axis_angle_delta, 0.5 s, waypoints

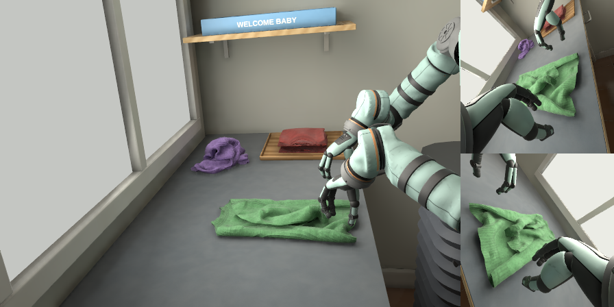R 390 -40 861, 0 0 -100, 94 34 0, 32, tips 13 17 104, 18 62 106, 3 61 105. L 394 180 862, 0 0 -100, -71 71 0, 40, tips 13 -13 105, 18 -66 105, 4 -66 105. Base. Camera 438 987 1290, 21 -92 -32, -98 -19 -9

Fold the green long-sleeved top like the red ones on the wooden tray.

right position: -0.6 1.8 -2.5; rotation: 0.01 -0.01 -1.00 9.5; gripper: 3.2; thumb: 0.0 0.0 0.0; index: 0.0 0.0 0.0; middle: 0.0 0.0 0.0
left position: -1.2 -1.4 -2.5; rotation: 0.00 0.01 -1.00 10.9; gripper: 2.4; thumb: 0.1 -1.4 -0.2; index: 0.0 1.0 -0.2; middle: 0.0 0.5 -0.2
